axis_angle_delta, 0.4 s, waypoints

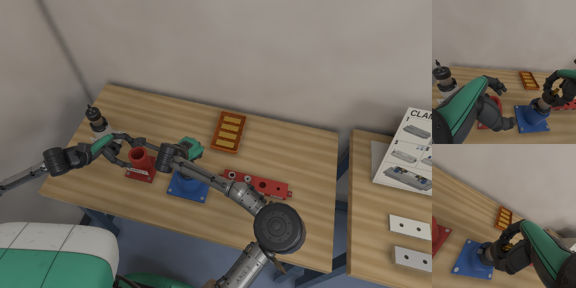R 522 -69 200, 1 2 -100, 98 -21 1, 43, tips 16 14 125, 24 72 126, 7 72 126, -10 43 56, -22 42 51. L 481 105 223, 14 -70 -70, -98 -20 0, 62, tips 15 -9 124, 24 -85 125, 6 -85 125, -10 -40 66, -21 -40 60. Base. Camera 93 -269 1046, 51 12 -85, 25 -97 1

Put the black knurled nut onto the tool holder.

right position: -0.1 -0.2 0.0; rotation: 0.01 0.03 -1.00 50.6; gripper: 2.7; thumb: 0.0 1.8 -0.3; index: -0.2 -0.9 -0.1; middle: 0.0 -0.9 -0.3; ring: 0.0 0.0 0.0; little: 0.0 0.0 0.0
left position: 0.0 0.1 0.1; rotation: 0.28 -0.73 -0.62 0.1; gripper: 6.2; thumb: 0.0 0.0 0.0; index: 0.0 0.0 0.0; middle: 0.0 -0.1 0.0; ring: 0.0 0.0 0.0; little: 0.0 0.0 -0.1
base: 0.0 0.0 0.0
